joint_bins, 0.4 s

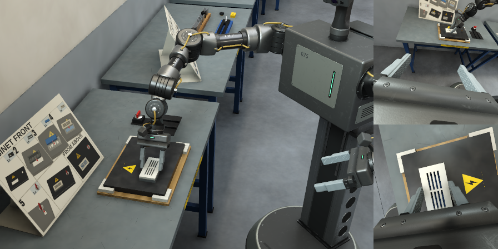R joints 94 22 -113 66 -45 10 -83, 718 -169 62, 32 31 -90, 70 -72 0, 57. L joints 50 79 -18 112 -64 26 -102, 500 386 319, 50 -70 -51, -82 -57 -2, 110. Torso joints 733. Base. Camera 1262 941 1050, -44 -71 -55, -85 53 -1

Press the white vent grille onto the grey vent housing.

128 129 128 130 129 126 128 166 128 128 128 128 128 128 128 255 128 128 128 128
